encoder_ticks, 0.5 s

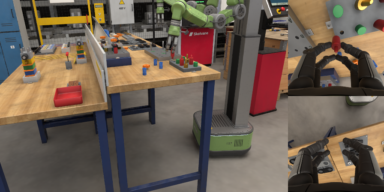R joints 26 8 85 25 107 163 -9, 510 -405 1071, 0 0 -100, 0 100 0, 36, tips 18 -26 146, 18 26 147, -18 26 147, -18 -26 147. L joints 26 -14 74 54 53 -130 -68, 509 384 968, 21 0 -98, 2 100 0, 18, tips 18 17 146, 18 -17 146, -18 -6 142, -18 5 142. Torso joints 748. Base. Camera 666 1796 1225, 1 -93 -37, -100 0 -4
2344,2140,3014,2332,3260,3904,1941,36,18,-26,146,18,26,147,-18,26,147,-18,-26,147,2349,1893,2895,2661,2647,568,1269,18,18,17,146,18,-17,146,-18,-6,142,-18,5,142,748,0,0,2048

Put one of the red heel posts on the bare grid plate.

2344,2139,3015,2332,3260,3904,1940,35,18,-26,147,18,26,147,-18,26,147,-18,-26,147,2142,1904,2943,2614,2630,555,1406,3,18,1,140,18,6,137,-18,4,137,-18,-4,137,748,0,0,2048
